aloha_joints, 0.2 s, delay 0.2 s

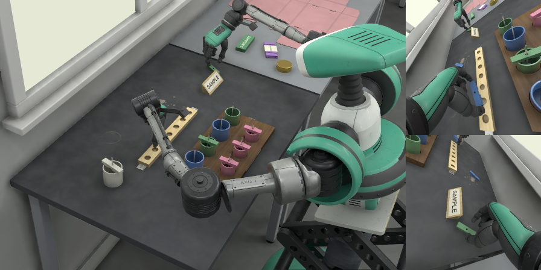R joints 85 46 -52 43 100 -83 -71, 650 -385 43, 1 4 -100, 47 88 4, 19, tips 15 23 124, 15 70 125, 6 44 74, -10 40 66, -21 39 59. L joints 92 43 -74 85 101 -65 -35, 598 105 66, 1 -1 -100, -32 95 -1, 47, tips 15 -4 124, 15 -87 125, 7 -44 66, -10 -41 59, -22 -41 54. Torso joints 157. Base. Camera -67 1250 1191, 31 -70 -65, -89 -46 7
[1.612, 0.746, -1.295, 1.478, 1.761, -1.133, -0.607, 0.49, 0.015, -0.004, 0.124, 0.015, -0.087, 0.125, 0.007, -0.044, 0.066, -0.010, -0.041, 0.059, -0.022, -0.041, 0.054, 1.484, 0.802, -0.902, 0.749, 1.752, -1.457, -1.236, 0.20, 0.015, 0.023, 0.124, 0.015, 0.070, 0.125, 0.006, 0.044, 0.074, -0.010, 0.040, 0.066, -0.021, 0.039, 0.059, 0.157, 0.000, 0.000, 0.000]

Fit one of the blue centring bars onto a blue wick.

[1.703, 0.981, -1.376, 1.939, 1.414, -1.046, 0.230, 0.33, 0.015, -0.010, 0.125, 0.015, -0.081, 0.125, 0.007, -0.045, 0.066, -0.011, -0.042, 0.059, -0.021, -0.041, 0.054, 1.483, 0.804, -0.903, 0.752, 1.751, -1.455, -1.233, 0.19, 0.015, 0.023, 0.124, 0.015, 0.071, 0.125, 0.006, 0.044, 0.074, -0.010, 0.040, 0.066, -0.021, 0.039, 0.059, 0.156, 0.000, 0.000, 0.000]
